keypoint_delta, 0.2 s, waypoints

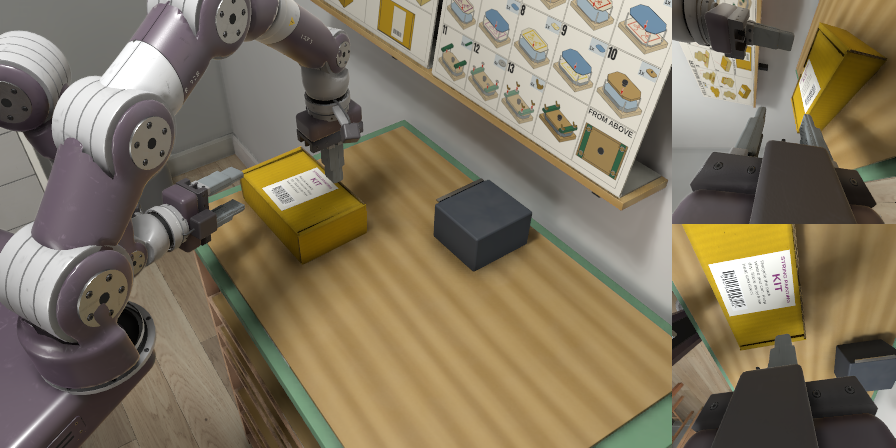R -44 672 880, 1 100 0, 84 -1 55, 0. L -206 662 830, 60 17 78, -10 99 -14, 50. Base. Camera 814, -4 67 74, 100 6 0

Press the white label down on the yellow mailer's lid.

R502479474496500497503500502 L500500500500500500500500500 B500500500
